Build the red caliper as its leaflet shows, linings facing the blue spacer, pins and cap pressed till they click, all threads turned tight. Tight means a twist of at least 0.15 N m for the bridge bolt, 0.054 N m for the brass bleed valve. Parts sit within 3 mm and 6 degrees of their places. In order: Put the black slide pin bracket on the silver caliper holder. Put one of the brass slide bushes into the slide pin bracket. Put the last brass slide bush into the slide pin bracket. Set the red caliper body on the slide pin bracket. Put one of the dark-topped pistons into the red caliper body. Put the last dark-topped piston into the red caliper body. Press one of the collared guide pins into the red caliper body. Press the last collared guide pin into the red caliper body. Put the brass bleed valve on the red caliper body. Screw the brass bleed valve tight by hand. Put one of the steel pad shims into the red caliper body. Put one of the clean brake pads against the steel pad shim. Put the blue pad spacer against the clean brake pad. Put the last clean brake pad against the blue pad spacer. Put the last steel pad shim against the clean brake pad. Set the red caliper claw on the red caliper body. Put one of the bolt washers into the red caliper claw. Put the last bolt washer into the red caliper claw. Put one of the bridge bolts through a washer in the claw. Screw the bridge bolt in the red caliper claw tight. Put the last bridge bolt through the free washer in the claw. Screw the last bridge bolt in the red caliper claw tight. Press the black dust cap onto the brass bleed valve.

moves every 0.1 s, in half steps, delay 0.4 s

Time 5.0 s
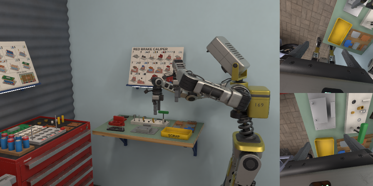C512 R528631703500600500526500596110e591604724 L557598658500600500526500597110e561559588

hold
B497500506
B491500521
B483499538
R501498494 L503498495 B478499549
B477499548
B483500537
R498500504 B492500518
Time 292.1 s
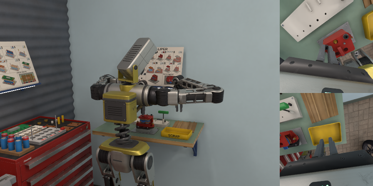C512 R564625686505599513593500463017e607584625 L503639725500600500517500402010e434581745

hold
L500500500500500500510
L500500500500500500506
hold
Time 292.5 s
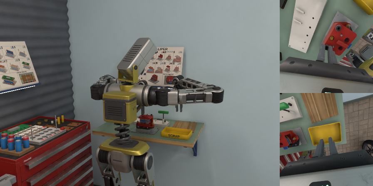C512 R564625686505599513593500463017e607584625 L503639725500600500487500401010e434582745

L500502500
L500500500500492500500
L500498500500454500500e500492500
L500496500500412500500
L500498500500392500500
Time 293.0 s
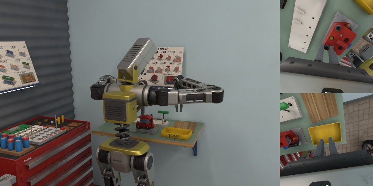C512 R564625686505599513593500463017e607584625 L503639725500600500487500401016e434582745

L500500500500388500500
L500498500500388500500e498490499
L500498500500388500500
L500500500500388500500
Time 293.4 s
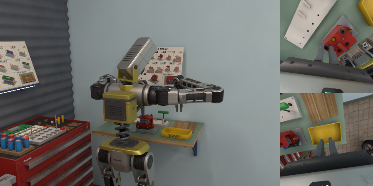C512 R564625686505599513593500463017e607583624 L503639724500600500529500404016e434581745

L500500500500388500500
L500500500500388500500
L500500500500388500500
L500500500500388500500
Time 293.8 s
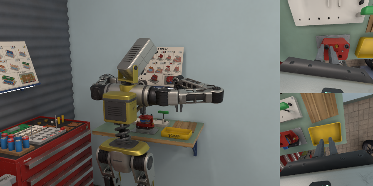C512 R564625686505599513593500463017e607584625 L503639724500600500590500456016e434580745

L500500500500388500500e500492500
L500500500500386500500
L500500500501386498500
L500502500501388498500
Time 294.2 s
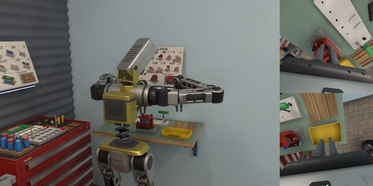C512 R564625686505599513593500463017e607584625 L503639725500600500596500526016e434579745

L500500500500388500500e501488498
L500500500500388500500
L500500500500388500500
L500502500500388500500
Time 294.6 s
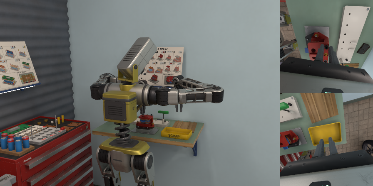C512 R564625686505599513593500463017e607583624 L503639724500600500536500593016e434578745

L500502500500394500500
L500502500500426500500
L500500500500462500483
L500500500500486500500
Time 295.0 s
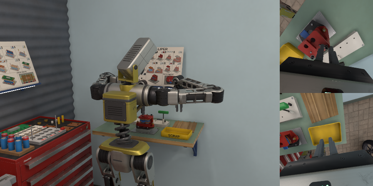C512 R564625686505599513593500463017e607584624 L503639724500600500457500590016e434576745

L500500500500496500500
hold
L500500500500508500500
L500500500500548500500
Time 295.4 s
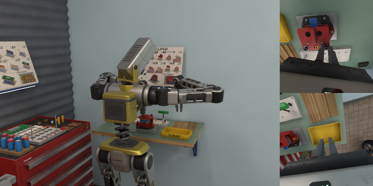C512 R564625686505599513593500463017e607584624 L503639724500600500421500561011e434576745

L500500500500592500500
L500500500500616500500e500500500
L500500500500620500500
L500500500500620500500
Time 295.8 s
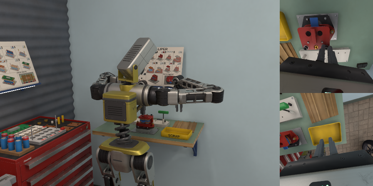C512 R564625686505599513593500463017e607584624 L503639724500600500424500565010e434577745

L501500498500620500500
L501500498500620500500
L501500498500620500500
L501500498500620500500
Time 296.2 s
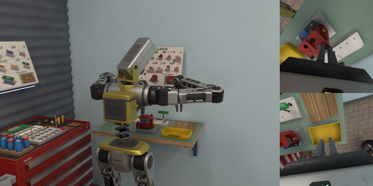C512 R564625686505599513593500463017e607584624 L503639725500600500497500600010e434577745

L501500498500620500500e500500500
L501500498499620502500
L501500498499618502500
L499500497499618502500
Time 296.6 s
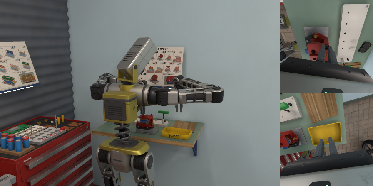C512 R564625686505599513593500463017e607584624 L503639725500600501575499566010e434579745

L499500497498616499500
L499500497498596499500
L499500497500572500500
L499500497499560502500
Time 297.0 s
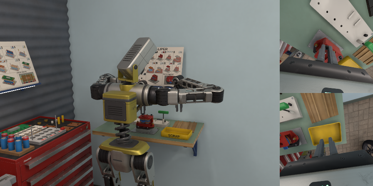C512 R564625686505599513593500463017e607583624 L503639725500600500600500496010e434580745

L499500497499554502500e503492499
L499500497500534500500
L498500499500514500500
L498500499
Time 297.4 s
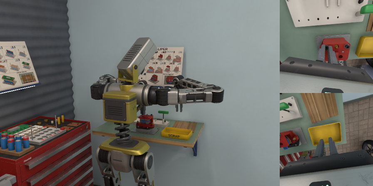C512 R564625686505599513593500463017e607583624 L503639725501600500574500433010e434581745

hold
L498500499500504500500
L498500499500520500500
L498500499499534502500
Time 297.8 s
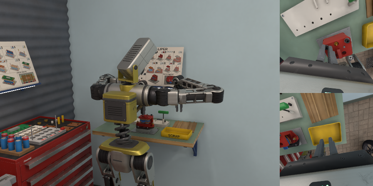C512 R564625686505599513593500463017e607584624 L503639725500600500555500416010e434580745

L498500499499528502500
hold
L500500500500504500500
hold
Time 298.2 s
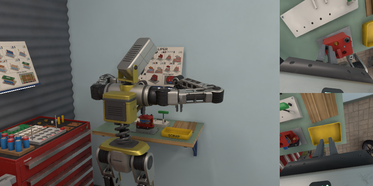C512 R564625686505599513593500463017e607584625 L503639725500600500547500412011e434580745

L500500500500506500500
L500500500500522500500
L500500500500536500500
L500500500500528500500
